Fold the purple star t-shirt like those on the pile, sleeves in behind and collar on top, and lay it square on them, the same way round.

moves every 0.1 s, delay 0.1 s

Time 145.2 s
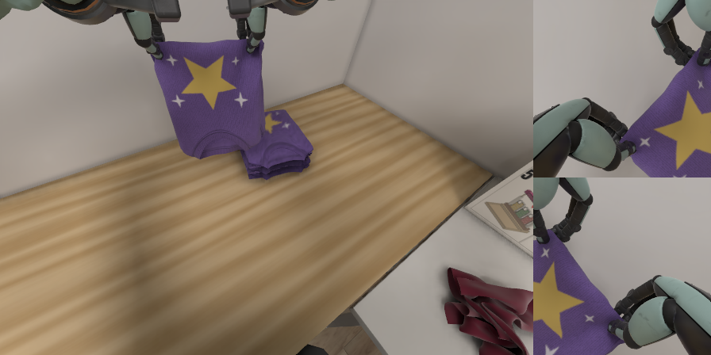C552 R493532339484593533458463583002t514535603i518549605m503549605e582499284 L460532329494593537514537408000t514464602i517450605m504452605e402533274 E493534

hold
hold
hold
hold
hold
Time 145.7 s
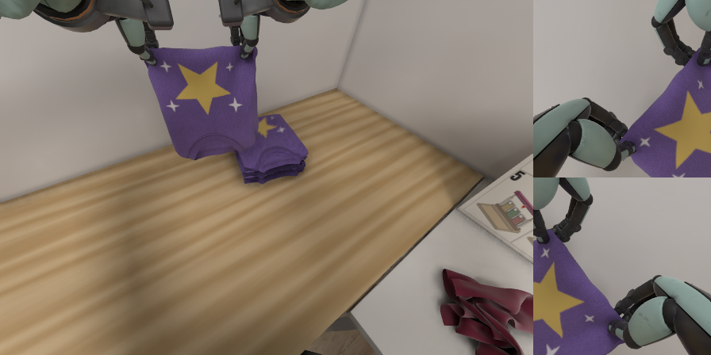C551 R492532339483593533458463583002t514535603i518549605m503549605e582499284 L459532329494593537515537408000t514464602i517450605m504452605e401533273 E492533

hold
hold
hold
hold
hold
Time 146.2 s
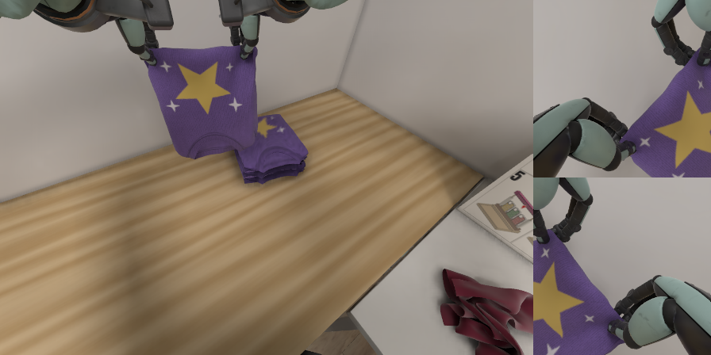C551 R492532339483593533458463583002t514535603i518549605m503549605e582499284 L459532329494593537515537408000t514464602i517450605m504452605e401533273 E492533

hold
hold
hold
hold
hold
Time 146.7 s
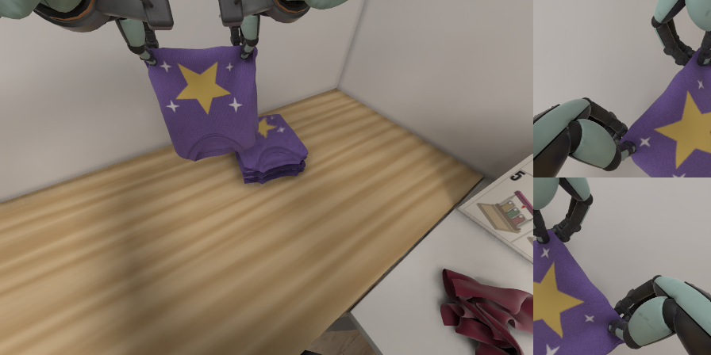C551 R492532339483593533458463583002t514535603i518549605m503549605e582499284 L459532329494593537515537408000t514464602i517450605m504452605e401533273 E492533

hold
hold
R504498498 L504498498
R507498498 L508498497
R511498497 L512498497
